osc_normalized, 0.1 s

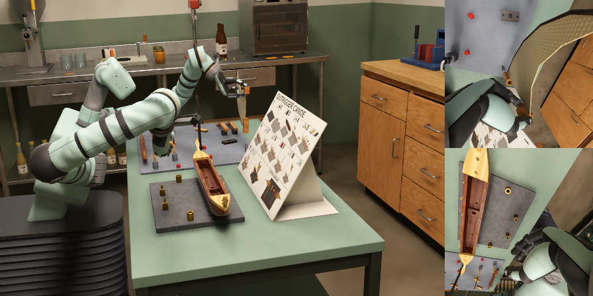R 403 -386 232, 31 93 -20, -43 -5 -90, 20, tips 13 23 105, 20 55 105, 5 56 105. L 715 53 254, 91 -41 -10, 12 0 99, 5, tips 14 -27 103, 14 -51 105, 5 -37 53. Base. Camera 321 -1630 626, 17 93 -32, 98 -19 -5

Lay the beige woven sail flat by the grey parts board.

[0.000, 0.000, 0.000, 0.000, 0.000, 0.000, 0.50, 0.000, 0.000, 0.000, 0.000, 0.000, 0.000, 0.000, 0.000, 0.000, -0.017, -0.026, -0.052, 0.021, -0.037, -0.010, 1.00, 0.000, 0.000, 0.000, 0.000, 0.000, 0.000, 0.000, 0.000, 0.000, 0.000, 0.000, 0.000]
